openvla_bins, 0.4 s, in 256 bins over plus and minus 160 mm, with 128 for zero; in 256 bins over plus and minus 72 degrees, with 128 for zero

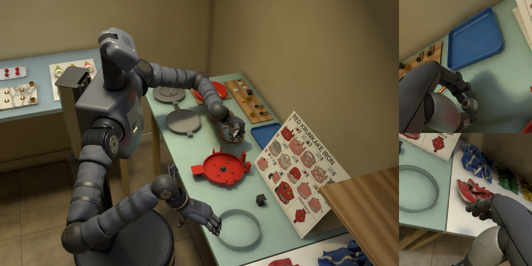R -4 295 1306, -4 75 66, 100 4 1, 96, tips 15 -12 123, 21 106 124, 4 106 125, -13 107 122, -28 104 102. L 163 23 1854, -3 75 66, -80 38 -47, 15, tips 15 -32 124, 24 -62 125, 5 -63 125, -10 -42 56, -22 -41 51. Base. Camera 1295, 4 -75 -66

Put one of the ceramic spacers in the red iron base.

128 128 128 128 128 128 255 128 128 128 128 128 128 128 128 128 128 128 128 128 128 128 107 170 75 128 130 130 0 128 128 128 128 128 128 128 128 128 128 128 128 128 128 128 128 128 128
